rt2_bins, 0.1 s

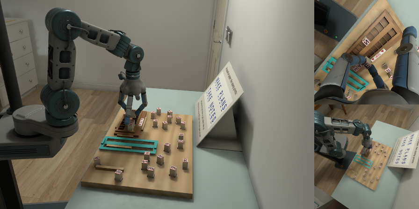R 466 52 104, 0 0 -100, 97 -24 0, 17, tips 0 -18 157, 120 0 142, 0 18 157, -120 0 142. Base. Camera 427 -978 635, 13 89 -43, 99 -12 3

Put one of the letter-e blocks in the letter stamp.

0 128 128 123 128 128 128 234 128 128 128 128 128 128 128 128 128 128 128 128 128 128 128
